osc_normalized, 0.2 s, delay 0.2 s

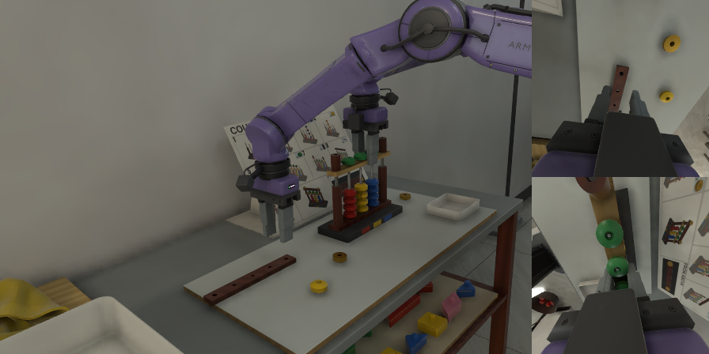R 595 19 172, 0 0 -100, 99 -14 0, 27. L 639 323 90, 1 0 -100, -99 15 -1, 38. Base. Camera 106 978 466, 62 -73 -29, -78 -62 -8

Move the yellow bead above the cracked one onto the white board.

[-0.002, -0.034, 0.110, 0.000, 0.000, 0.000, 1.00, -0.202, -0.181, 0.066, -0.168, -0.048, 0.337, 0.19, 0.000, 0.000, 0.000]
